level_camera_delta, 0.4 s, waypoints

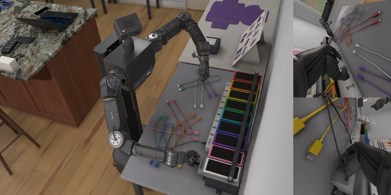R 109 1349 808, 53 81 -23, 40 0 92, 0, tips 15 30 91, 16 45 93, 5 36 62, -9 34 55, -18 33 50. L 231 1229 1326, 31 94 -14, 41 0 91, 15, tips 14 -20 90, 14 -59 91, 5 -37 62, -8 -34 55, -18 -33 50. Base. Camera 1370, -8 71 70, 99 11 0

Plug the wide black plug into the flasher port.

R510498497t502516490i504484488m500500496r500500497l501501497 L500500500500500500501t500501500i500500500m500500500r500500500l500500500 B500500500
